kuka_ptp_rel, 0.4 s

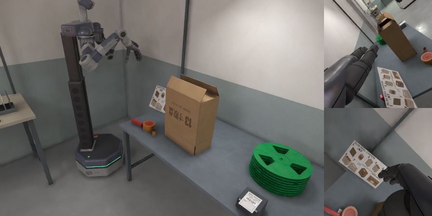R joints 74 78 -54 99 97 -95 -21, 428 -315 599, -2 -2 -100, 71 71 -3, 96, tips 15 -12 123, 21 106 124, 4 106 125, -13 107 122, -28 104 102. L joints 69 44 -47 127 82 -92 -15, 384 178 562, 20 -23 -95, -61 73 -30, 30, tips 55 -104 74, 26 -143 96, 4 -154 102, -18 -145 97, -40 -122 85. Torso joints 781. Base. Camera 500 -1867 996, 9 88 -46, 100 -9 2

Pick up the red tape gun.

R: PTP_REL {A1 0.16, A2 -0.02, A3 0.10, A4 0.24, A5 0.09, A6 -0.06, A7 0.09}
L: PTP_REL {A1 0.17, A2 -0.06, A3 0.08, A4 0.21, A5 0.14, A6 -0.10, A7 0.03}
L: GRIP(29.4)
SET_base({forward 32.9, left 100.9, turn_left -4.51})
